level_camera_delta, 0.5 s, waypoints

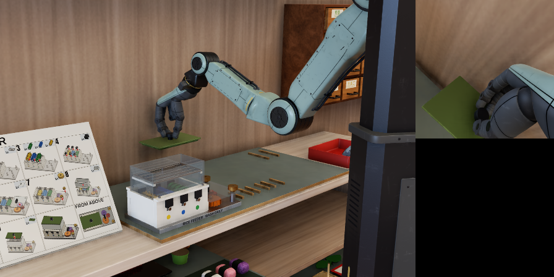R -117 413 1748, 0 100 1, -81 -1 59, 19, tips 20 37 149, 31 74 150, 8 74 149, -14 50 68. Base. Camera 579, 0 24 97, 100 -1 0

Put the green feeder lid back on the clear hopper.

R503449413499501500485t501512497i499493498m500494497r500502499 B500500500
